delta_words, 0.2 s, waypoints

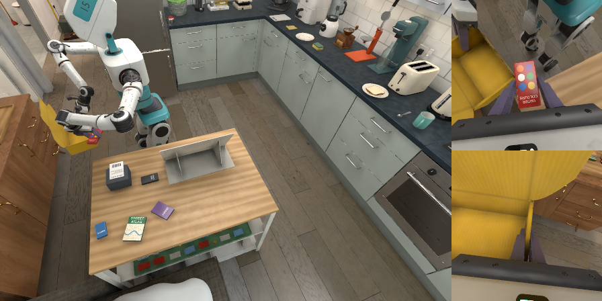R -984 1049 1101, -53 79 -31, -52 0 86, 9. L -751 962 915, 1 91 42, 100 -1 1, 55. Base. Camera 1913, 2 76 65, 100 -2 0

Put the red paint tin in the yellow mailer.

R up 1 near 1 tipaway 0 close 9 L left 125 down 1 away 54 ccw 29 tipleft 1 close 10 B500500500
